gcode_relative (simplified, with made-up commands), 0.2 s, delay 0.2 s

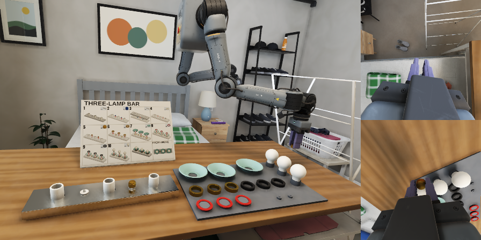R 456 -401 133, 0 0 -100, -9 -100 0, 25. L 438 301 271, 48 13 -87, -4 -98 -17, 14. Base. Camera -189 -1232 446, 12 96 -26, 99 -10 8

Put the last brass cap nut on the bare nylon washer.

T1 G91 G1 X0.0 Y0.0 Z0.0 A0.0 B0.0 C0.0 S19.3
M100 (base) -6.7 0.2 -1.6
